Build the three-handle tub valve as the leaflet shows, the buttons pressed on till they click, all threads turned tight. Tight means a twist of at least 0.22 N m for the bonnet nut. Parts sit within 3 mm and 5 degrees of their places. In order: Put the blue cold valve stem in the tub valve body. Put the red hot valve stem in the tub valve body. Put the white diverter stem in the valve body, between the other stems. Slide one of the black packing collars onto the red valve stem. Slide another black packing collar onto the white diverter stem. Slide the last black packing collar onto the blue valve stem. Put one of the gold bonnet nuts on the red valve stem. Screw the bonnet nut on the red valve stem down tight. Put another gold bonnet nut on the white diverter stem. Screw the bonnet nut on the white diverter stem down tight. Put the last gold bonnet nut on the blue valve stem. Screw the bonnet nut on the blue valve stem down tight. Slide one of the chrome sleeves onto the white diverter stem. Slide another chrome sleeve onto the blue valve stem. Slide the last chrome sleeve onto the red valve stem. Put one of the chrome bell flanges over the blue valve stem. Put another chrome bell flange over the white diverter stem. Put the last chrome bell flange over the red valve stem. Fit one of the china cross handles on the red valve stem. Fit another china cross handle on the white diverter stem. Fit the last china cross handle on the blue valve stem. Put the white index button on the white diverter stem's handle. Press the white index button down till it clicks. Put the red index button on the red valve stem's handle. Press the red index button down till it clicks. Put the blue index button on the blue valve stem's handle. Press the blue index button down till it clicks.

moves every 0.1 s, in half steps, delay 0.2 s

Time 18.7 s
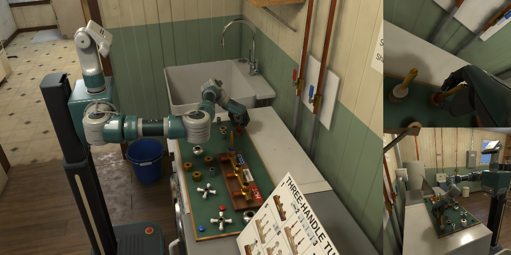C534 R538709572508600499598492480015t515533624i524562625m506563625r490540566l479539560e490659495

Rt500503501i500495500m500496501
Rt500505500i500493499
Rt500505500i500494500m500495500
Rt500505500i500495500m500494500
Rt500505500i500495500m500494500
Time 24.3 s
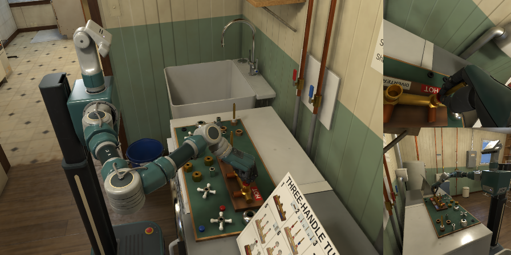C534 R532698469512599499597488479000t516540624i524551625m506556626r490543556l478542551e442656416

R497498504t499509497i499498499m500493496
Rt500503499i500499500m500497499
Rt500499500i500501500m500501500
Rt500499500i500502500
R498498502t500498500i500503500m500501500
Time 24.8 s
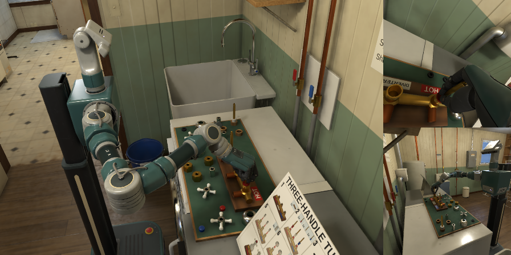C534 R532697469512599499597488479000t516540624i524551625m506557626r490543556l478542551e442656416

Rt500498500i500503500m500501499
Rt500494500i501508500m500505499r500499501l500499501
Rt500492500i500512500m500508499r500500503
Rt500494500i499509500m500505500r500498506l501498505
Ri499504500m500501500r500499504l501499504
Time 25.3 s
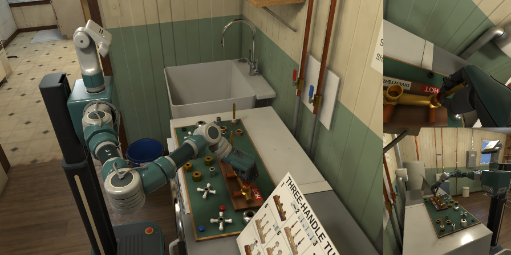C534 R532697469512599499597488479007t515536624i524555625m506560625r490543556l478541551e442656416

R498496502t500497500i500502500m500500501r500498506l501498504
R498480502t500496500i500503500m500502500r500499505l500500504
R498458502r500499503
R498434502r500500502
R497418504l501500501
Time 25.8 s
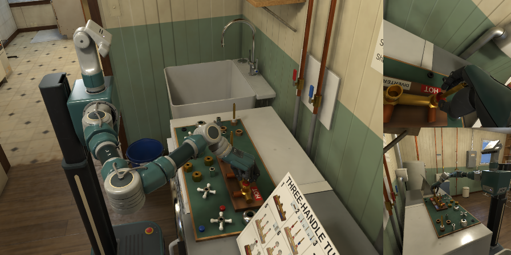C534 R532696469512599499597488479022t515528624i524565625m506566626r490540564l478539557e442656416

R497400504
R497390506
R498394516
R499410534500498500500
R500444565500496502500e548472532
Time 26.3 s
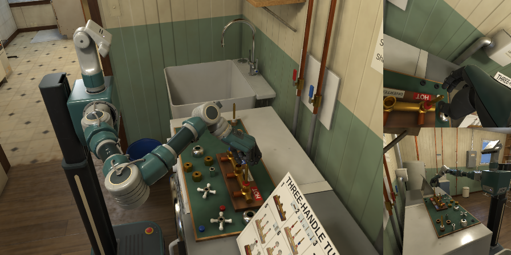C534 R532675469512599499597488479026t515526624i524567625m506567625r490540566l479539559e445652418

R500474593
R499496611
R501504613500496500500
R501508611
R499510609500496500500
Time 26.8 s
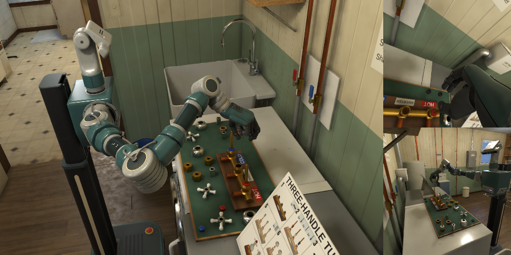C534 R532663486511599499597489481026t515526624i524567625m506567625r490540566l479539559e458646426

R499512611
R499514611500496502500
R499514611
R499514611500496500500
R499516611500496500500
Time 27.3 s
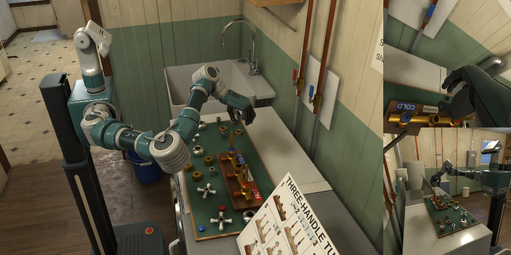C534 R533666514511599499598489484026t515526624i524567625m506567625r490540566l479539559e474644443

R499516611
R499516609500498500500
R499518609500496500500
R499520609
R499520609500496500500
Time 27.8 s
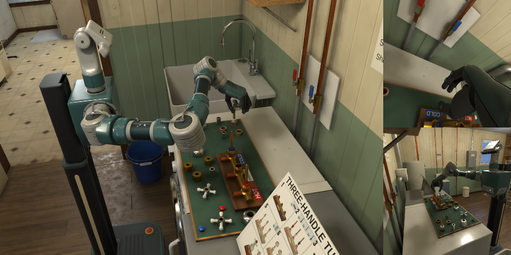C534 R533670541510600499599490486026t515526624i524567625m506567625r490540566l479539559e485642465

R499522609
R498524607500496500500
R498526607500496500500
R500528605500496500500
R501532601
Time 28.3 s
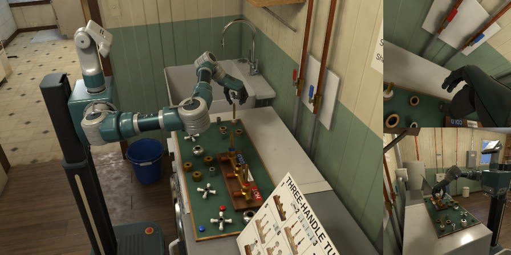C534 R533675568509600499599491489026t515526624i524567625m506567625r490540566l479539559e490643489

R500534591500496500500
R498536568
R497532544
R499520522
hold
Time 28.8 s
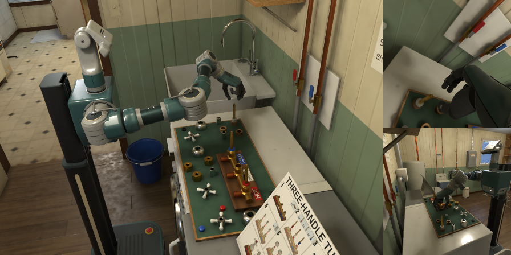C534 R534684592508600499599492492026t515526624i524567625m506567625r490540566l479539559e488645511

hold
hold
hold
hold
R498498498
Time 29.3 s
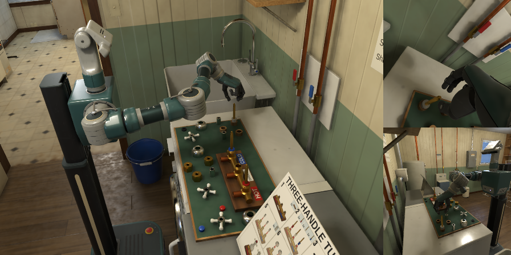C534 R534686594508600499599492492026t515526624i524567625m506567625r490540566l479539559e488647514

hold
hold
R496500499
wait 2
R500518500
R500540500502498502500t500503500i500498500m500497500
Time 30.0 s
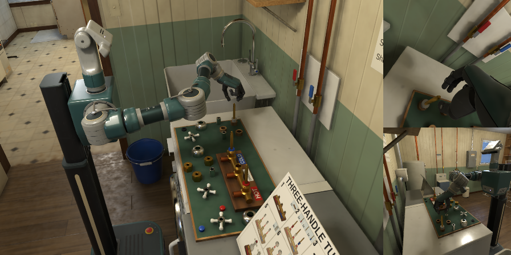C534 R534686594508600499599492492026t515526624i524567625m506567625r490540566l479539559e488647514

R500562500t500504500i500496500m500495500
R498572502t500504500m500496500
R496574501i500499500m500499499
R496568501t500507498i500498499m500497498r500500498l500500499e500542502
R498550500t500501500i499500500m500499500r500499500l500500501e499536504
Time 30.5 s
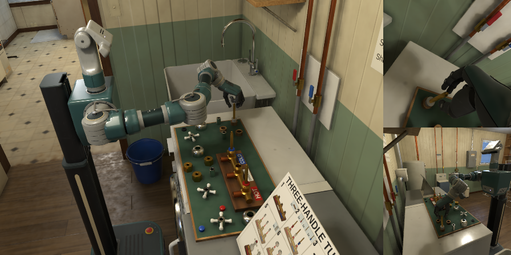C534 R534697594507600500599493493019t515530624i524564625m506563625r490540566l479539559e488652513

R498534500t500505499i500497500m500497500r500500499l500500499
R498516502t501508498i499496499m500496499r500500497l500500498
Rt500498501i501500501m500501501r500500501l500500501
hold
Rt499497502i501501501m500500501
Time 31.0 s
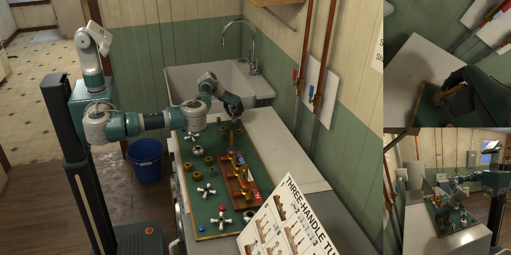C534 R534709594507600500599493493010t516536623i523561625m506560624r490540564l479539558e488659513

Rt500503500i500494500m500495500
Rt500505500
Rt500506500i500494500m500495500
Ri500494500m500495500
Rt500501500i500497500m500499500
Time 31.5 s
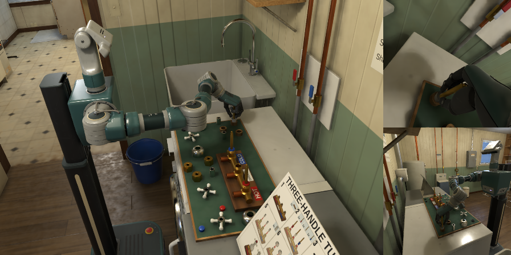C534 R534709594507600500599493493007t515536624i524558626m506558625r490540566l478539560e488659513

Rt500505497i499497498m500498498r500500499l500500499
Rt501511495i498496497m499496497r500500497l501500497
R498498500t502515494i498494497m499494496
R498486500r500500497
R498470500t501510497m500495498r500500497l501500497
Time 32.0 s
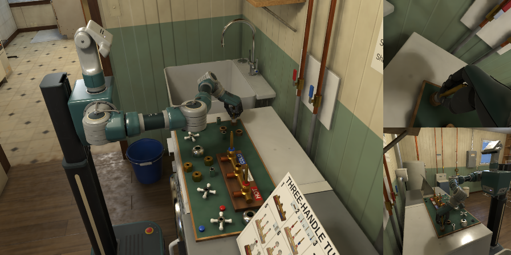C534 R534709594507600500599493493003t515538624i524555625m506556625r490540565l478539559e488659513

R498456500t500506498i499494498m500497499
R498444500r500500497
R497430491t501508497i498493498r500500497l500500498
R497420479t501510497m500496499l500500498
R495420453500502500500t501512496i498492497m500496498r500501497l500500498
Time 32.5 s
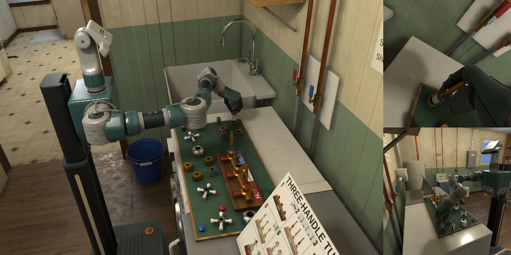C534 R534702594507600500599493493001t515539623i524556625m506555624r490540561l479539555e488655513

R495426430l500501498
R493434412m500495498
R494442406r500501499e504480410
R493450404e500488409
R493454402t501512496r500501499l500501499
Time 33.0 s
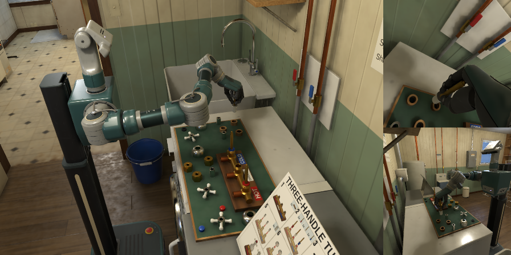C534 R533683581508600500599492492000t515540624i524555625m506554624r490540557l479540552e490645500

R491458399498502500500
R491462399
R493466400r499502499l500501500
R493470398
R492474396
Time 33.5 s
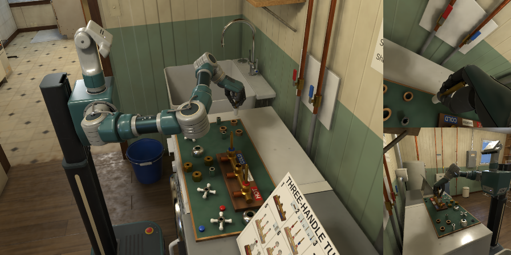C534 R532672556508600500599492492000t515540624i524555625m506554625r490541556l478541551e488641477

R492478396
R492482396500502500500
R492488396
R492496394
R492504394
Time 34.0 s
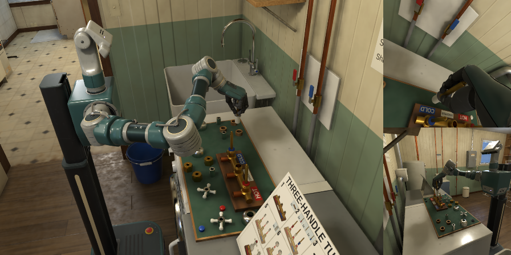C534 R531666529508600500599492491000t515540624i524555625m506554625r490543556l478542551e480641453

R492518396
R491532403
R492552420
R493564438500502500500
R495564465
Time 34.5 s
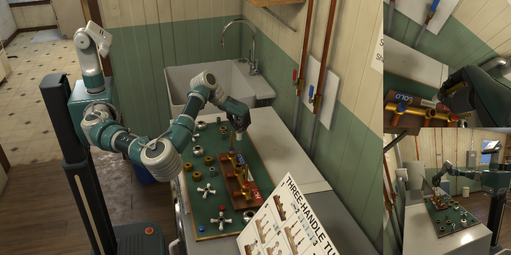C534 R529669503508600500599492491000t515540624i524555625m506554625r490543556l478542551e465646433

R496552485
R496528497
hold
hold
R498498502
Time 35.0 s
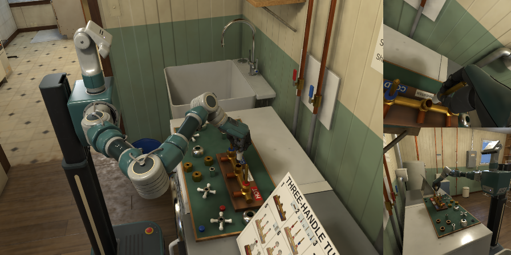C534 R529683494508600500599492490000t515540624i524555625m506554625r490543556l478542551e457652426

hold
hold
hold
R497498504
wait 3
R493502503501500496500
R487504504501500492500
R488512502
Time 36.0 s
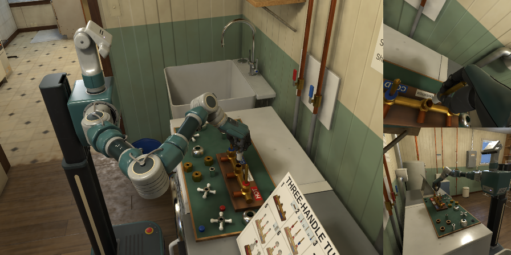C534 R529683494508600500599492490000t515540624i524555625m506554625r490543556l478542551e457652426

R494516501
R500524502
R500530502
R498534502
R496532501
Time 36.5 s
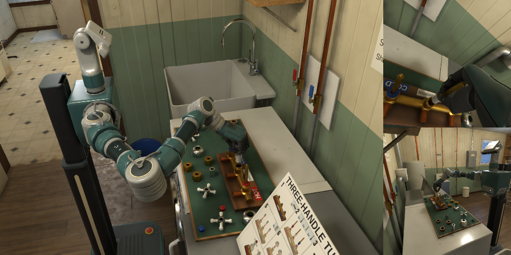C534 R528686494511599501599489490000t515540624i524555625m506554625r490543556l478542551e456654424

R496532501
R496530501
R498524502
R498518502
hold
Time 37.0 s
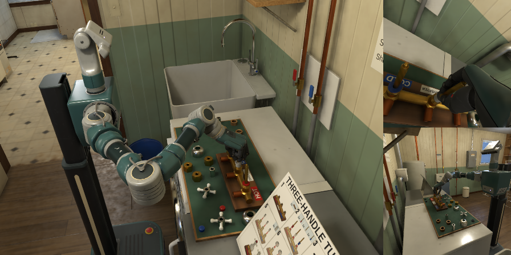C534 R528695494511599501599489490000t515540624i524555625m506554625r490543556l478542551e455657424

hold
hold
R498498502i498493498
Rt501507497i498497498m500499498r500499502l500499501
Rt500497500i500503500m501505500r500498506l501499503
Rt500491501i500507500m501509501r500499506l501498507
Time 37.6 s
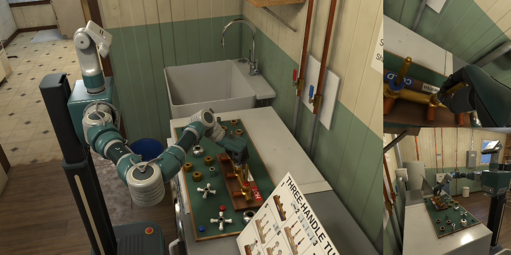C534 R528697494511599501599489490000t515540624i524555625m506554625r490543556l478542551e455658424

Rt500489501i500507500m501509501r500498508l501498506
Ri499506500m500507501r500499505
Rt500496500i499503500m500502500l500499502
Rt500499500r500500501l500500502
R497496504r500500501
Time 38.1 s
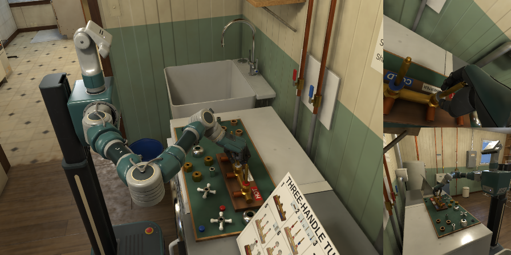C534 R528697494511599501599489490019t515530624i524563625m506564625r490540565l479539558e455658424

R497480504t500501500i500499500
R497460504
R498436502
R498418502
R500398502
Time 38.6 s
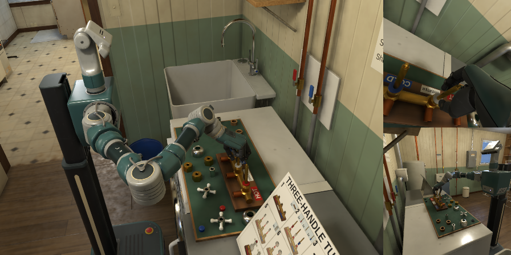C534 R528692494511599501599489490019t515530624i523564626m506564625r490540566l478539560e455657424

R499390504
R499406504500506502500e516462515
R500432502499514506500
R509462495499520508500
R518486489500524510500
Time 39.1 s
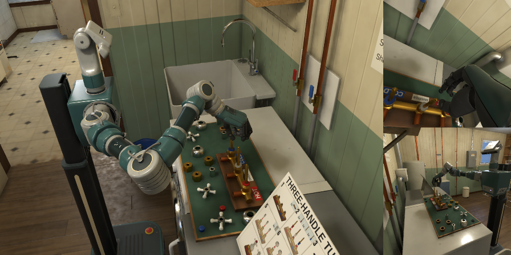C534 R528669494511599500599490487019t515530624i523563625m506564625r490540566l478539560e458649427

R525514484500526510500
R525532484501528508500
R523534485499524508500
R518524487499518506500
R511510494499510504500
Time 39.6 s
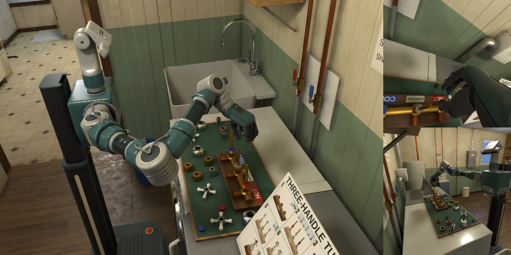C534 R533670491502600500594498466019t515530624i523563625m506564625r490540566l478539560e464646432

hold
R498498502
hold
hold
Rt500498500i501503500m500499500
Rt499490502i499513502m499492494
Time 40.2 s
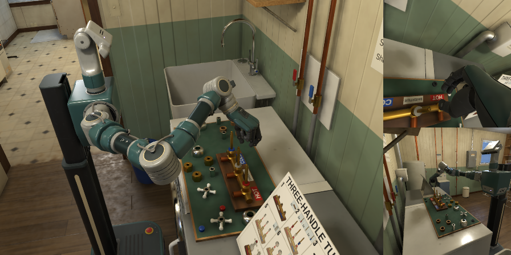C534 R535672489499600499592500461019t515530624i523563625m506564625r490540566l478539560e465647433

Rt499475502i497528502m499482477
Rt500465499i496535499m499481461
Rt500468497i493529496m501489459
Rt501479497i494516496m501496476
Rm500499490
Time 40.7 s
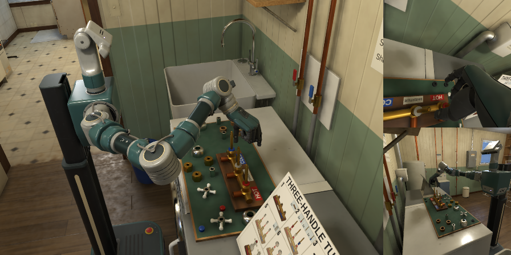C534 R535672489500600499592500461052t515502626i520595627m506544594r490540566l478539560e465647433

Rm500500495
Rm500501496
R502496498500504498500t500508502i500495502
R509490493500514498500t500514502i500489502
R520490487500524500500t500515501i500489501
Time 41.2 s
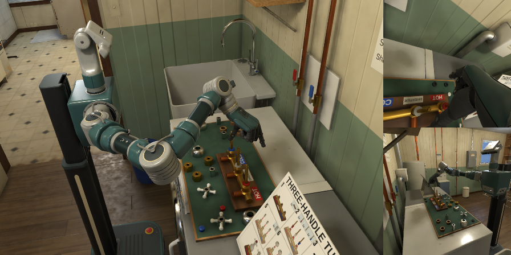C534 R535672489500600499592500461072t515488623i515606624m506543575r490540566l478539560e465647433

R529500480500532500500i500488498
R536516473500536500500i500490492
R539534472500538500500i500488485
R539546472500538500500t500486498i501489485
R536554475498538498500i501490490
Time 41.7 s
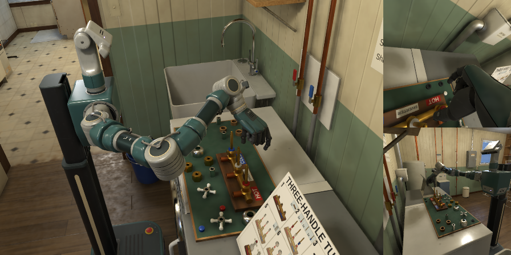C534 R542673484500600500580500440045t516505626i515586621m506544574r490540566l478539560e469646437

R532558479498538498500t500505500i500501503
R529562480498538500500t500523499i499498504m500500498r500500498l501500498
R527562482500538500500t499503500i500499498m501500500r501500500l501500500
R523562483500538498500t500499499m500500501r500500501
R521564485500538498500t500496497i500501496m500500501r500500501l500500501
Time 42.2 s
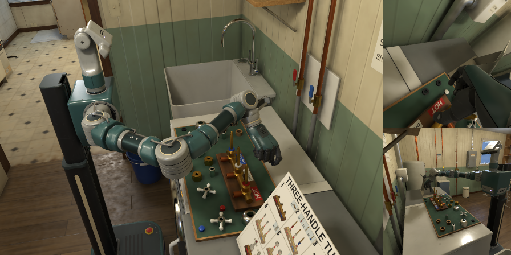C534 R551688478500600500556500417037t515509625i515577613m506544573r490540565l479539559e474651443

R519566485498538498500t500507490i500498499
R516566488498538500500t501513482
R513562492500538500500t501511485i501496500
R509554493500536500500t501509490
R505542495500530500500t499501502i501495498m500500499r500500499l500500499
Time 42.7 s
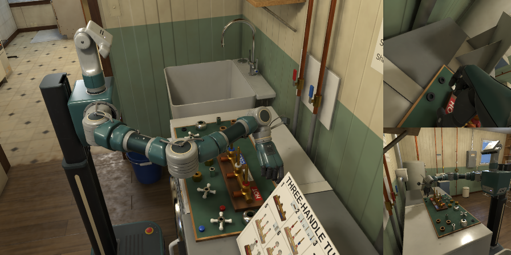C534 R557704474500600500526500403029t516514612i516573608m506544574r490540566l479539560e479658451

R500526498498520498500t500508499i501490496m500500497r500500497l500500497
Rt500503499i499501500m500500501r499500500l501500500
R498502502t501505496i500499500m500500499r500500499l501500500
R498498502500500500500t501499499i499506502m500500502r500500502l500500502
Rt500499500l500500501
